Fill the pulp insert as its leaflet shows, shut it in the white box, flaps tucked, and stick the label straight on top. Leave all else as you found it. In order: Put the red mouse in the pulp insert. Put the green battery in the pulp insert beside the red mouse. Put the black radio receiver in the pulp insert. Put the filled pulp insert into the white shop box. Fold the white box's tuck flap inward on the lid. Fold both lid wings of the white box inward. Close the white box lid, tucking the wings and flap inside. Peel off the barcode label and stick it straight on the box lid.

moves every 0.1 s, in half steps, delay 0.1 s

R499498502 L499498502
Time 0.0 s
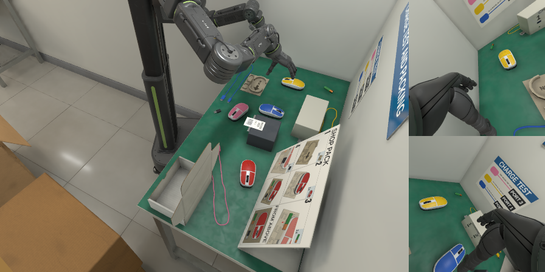C552 R576671467500600500600500492081t513490603i518589604m503590605r489590602l476588586e510615407 L576689549500600500400500508081t513510603i518411604m503410605r489410602l476412586e490669585

hold
Li501500500r500509501l500502501
Lm501500500r500536496l502520506
Li502500500m502500500r502553473l505545497
Lr502542457l506550473
Lr502518463l503530461
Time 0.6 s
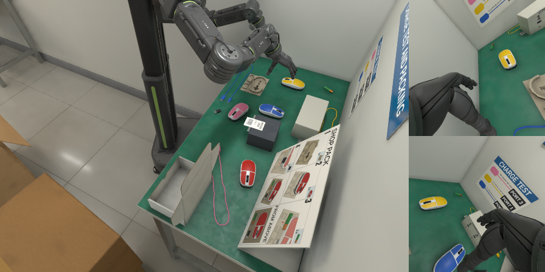C552 R577671467500600500600500492081t513490603i518589604m503590605r489590602l476588586e510615407 L576689549500600500400500508081t513510603i519411604m504410605r489449595l479437591e490669584

Ll502509470
Ll500500487
Li500501500r500500496
R480506510504498491500 Lt500499500i500503501m500501500e495502486
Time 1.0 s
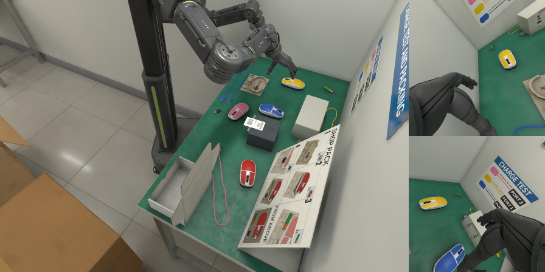C552 R577671467500600500600500492081t513490603i518589604m503590605r489590602l476588586e510615407 L576689549500600500400500508081t513511603i520411604m505410605r491467558l482468552e490669584

R456518522513494475500 L497496500t500487503i500509502m500507501l501499498e487504463
R434534536522490464500 Lt500498501i500502501m500503500l501500499e485504457
R423552540525488459500 Lt500500501m500502500
R422568542527488460500
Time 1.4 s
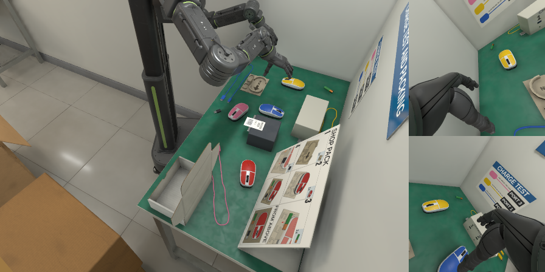C552 R573674470509599505599491494081t513490603i518589604m503590605r489590602l476588586e506617405 L576688549499600500400499508075t513504605i520417606m505415606r491467555l482467550e488670581

R429582542526488462500
R445574534521490471500
R463550523
hold
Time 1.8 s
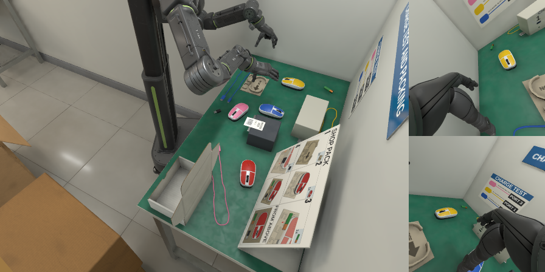C552 R563685476529594519596471497081t513490603i518589604m503590605r489590602l476588586e495625404 L575688549500600500400500508080t513507604i520414606m505415606r492467555l482468550e488670579

hold
hold
hold
hold
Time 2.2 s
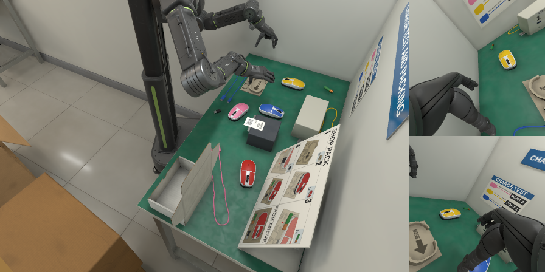C552 R560688477531592522595468498081t513490603i518589604m503590605r489590602l476588586e493627405 L576688549500600500400500508080t513507604i520414606m505415606r492467555l482468550e488670579

hold
L498498503
R496496502
L496498505e498502493
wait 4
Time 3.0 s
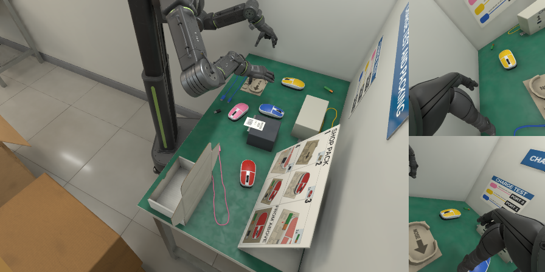C552 R560688477531592522595468498081t513490603i518589604m503590605r489590602l476588586e493627405 L575688549500600500400500507080t513507604i520414606m505415606r492467555l482468550e487670578

B500500499
B500499494
B500497485
B500496475
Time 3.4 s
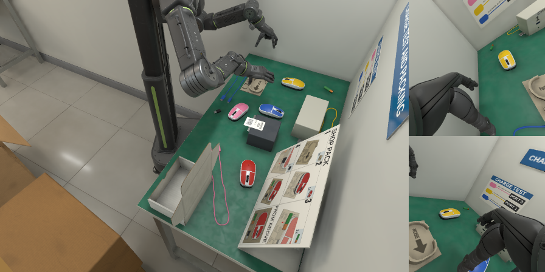C552 R560688476532592522595468497081t513490603i518589604m503590605r489590602l476588586e493627404 L576688548500600500400500509080t513507604i520414606m505415606r492467555l482468550e488670578

B500494465
B500492455
B500491446
B499490439
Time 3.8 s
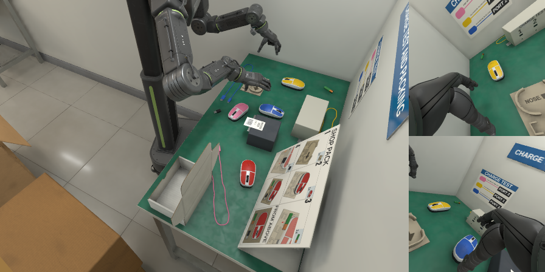C552 R553688462534592518594468486081t513490603i518589604m503590605r489590602l476588586e480627399 L577688532499600500402500520080t513507604i520414606m505415606r492467555l482468550e492670572

B499488433
B499487427
B499487423
B499487420
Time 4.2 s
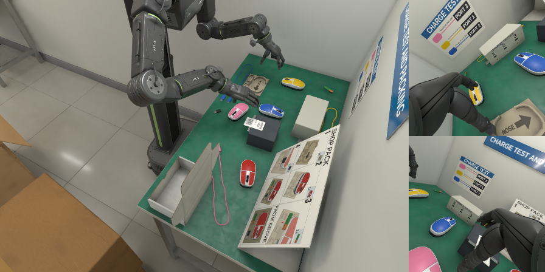C552 R537688439537592511589468467081t513490603i518589604m503590605r489590602l476588586e454627393 L575688502500600500408499540080t513507604i520414606m505415606r492467555l482468550e500670560

B500486419
B500486419
B499486420
B499487422
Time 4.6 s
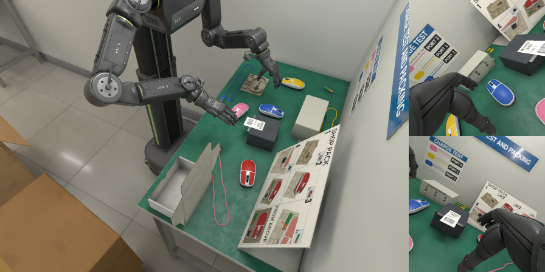C552 R514688417538592502579468447081t513490603i518589604m503590605r489590602l476588586e422627392 L566688469500600500420499560080t513507604i520414606m505415606r492467555l482468550e507670544

R499498504 B499488426
B499488431
B499489438
B500491445
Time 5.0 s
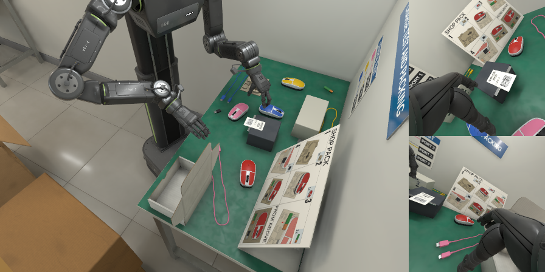C552 R489688403538592494565468431081t513490603i518589604m503590605r489590602l476588586e393627398 L550688443500600500435500576080t513507604i520414606m505415606r492467555l482468550e509670528

B500492453
B500493462
B500495472
B500497482
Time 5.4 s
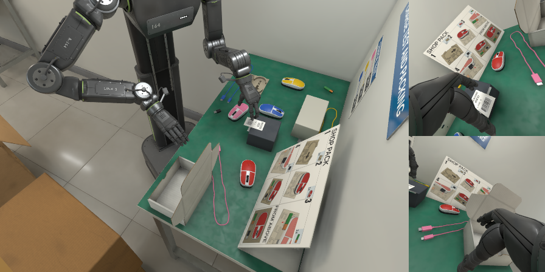C552 R472688397537592489556468423081t513490603i518589604m503590605r489590602l476588586e375627406 L538688428500600501446499584080t513507604i520414606m505415606r492467555l482468550e508670517

B500499492
hold
hold
L525484536493516500500e556494549
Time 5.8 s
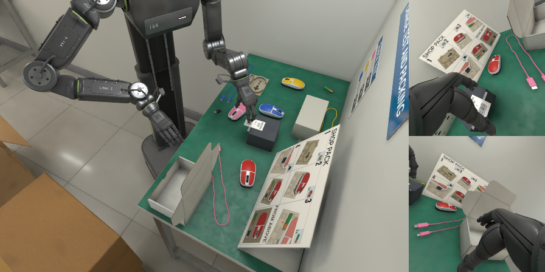C552 R469688397537592488554468422081t513490603i518589604m503590605r489590602l476588586e371627408 L536688426500600500448500585080t513507604i520414606m505415606r492467555l482468550e508670515

L549468568488534499500e592484595
L572452595482550497500e633460636
L584442605480558497500e648434649
L589434598478562499500e648412644
